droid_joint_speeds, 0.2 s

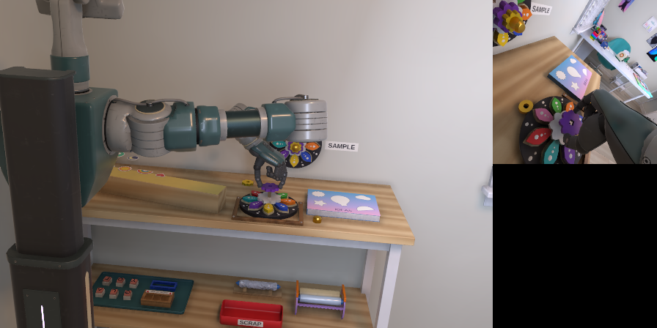R joints 104 76 -118 115 -122 100 -51, 434 -420 75, 0 -1 -100, 2 -100 1, 28, tips 15 17 124, 15 77 126, 6 44 68, -10 41 61, -22 40 55. Torso joints 632. Base. Camera -943 -445 639, 94 7 -34, 9 -99 5

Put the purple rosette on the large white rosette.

[-0.04, -0.01, -0.02, -0.02, -0.03, -0.05, 0.02, 0.86, 0.000, 0.000, 0.000, 0.000, 0.000, 0.000, 0.000, 0.000, 0.000, 0.000, 0.000, 0.000, 0.000, 0.000, 0.000, 0.000, 0.000, 0.000, 0.00]
